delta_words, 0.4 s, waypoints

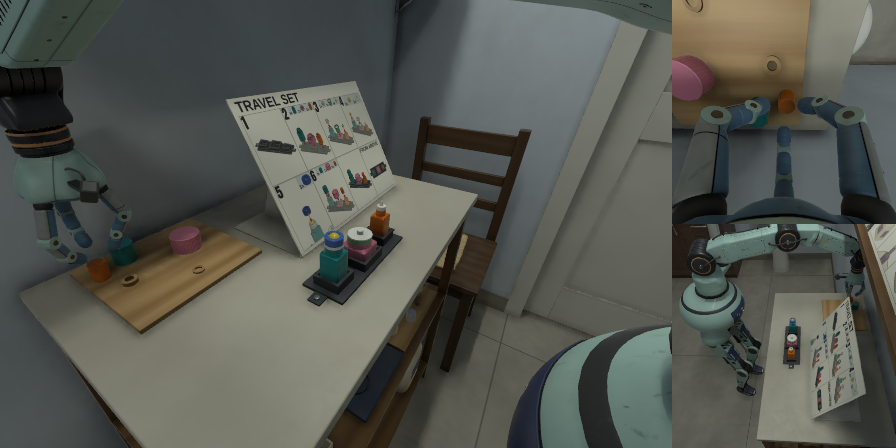R -375 270 389, -1 100 1, -89 -1 -45, 37, tips 0 -27 147, 23 13 146, -23 13 146. Base. Camera 1144, 1 50 86, 100 -1 0

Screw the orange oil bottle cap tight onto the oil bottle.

R left 6 down 6 away 1 tipaway 0 close 1i500500500m500500500
